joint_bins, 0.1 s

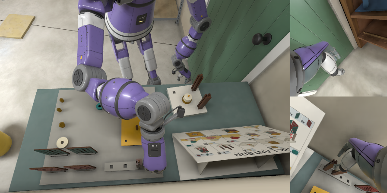R joints 78 28 -37 85 23 -93 47, 641 -225 989, 0 0 -100, 93 -37 0, 18, tips 15 23 124, 15 70 126, 6 44 74, -10 40 66. L joints 31 35 -96 61 -17 -54 158, 168 302 471, -5 -6 -100, -64 -77 8, 40, tips 15 -19 124, 21 -74 125, 4 -74 125, -12 -75 122. Torso joints 451. Base. Camera 682 -299 1572, -41 22 -89, 43 90 2

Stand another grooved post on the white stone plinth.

126 128 128 127 127 131 129 49 128 128 128 128 128 128 128 128 128 128 128 128 128 128 128 128 128 128 128 107 128 128 128 128 128 128 128 128 128 128 128 128 128 128 128 128
